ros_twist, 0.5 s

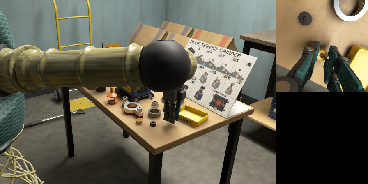R 647 -433 43, -1 0 -100, 99 11 -1, 20. Base. Camera -153 -1059 611, 63 66 -41, 73 -68 2

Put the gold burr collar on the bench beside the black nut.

twist: {linear: {x: 0.000, y: 0.000, z: -0.038}, angular: {x: 0.00, y: -0.02, z: 0.01}}
gripper: {position: 0.016}
cmd_vel: {linear: {x: 0.000, y: 0.000}, angular: {z: 0.000}}
